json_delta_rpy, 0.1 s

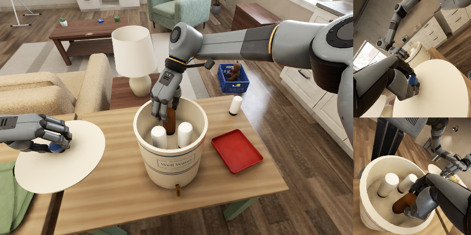R 503 55 270, 0 0 -100, -84 54 0, 40, tips 17 18 123, 26 74 125, 6 74 125, -13 40 66. L 344 334 291, 19 -25 -95, -34 89 -30, 25, tips 17 -26 123, 25 -68 125, 6 -68 124, -14 -62 121. Camera 128 5 678, 65 4 -76, 7 -100 0

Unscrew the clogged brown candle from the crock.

{"right": {"position": {"x": 0.3, "y": 0.2, "z": 0.0}, "rotation": {"roll": 0.0, "pitch": -0.2, "yaw": 11.6}, "grip": 0.24, "thumb": {"thumb_x": 0.3, "thumb_y": 1.5, "thumb_z": -0.3}, "index": {"index_x": 0.0, "index_y": -0.9, "index_z": 0.0}, "middle": {"middle_x": 0.0, "middle_y": -1.8, "middle_z": -1.1}}, "left": {"grip": 0.10}}
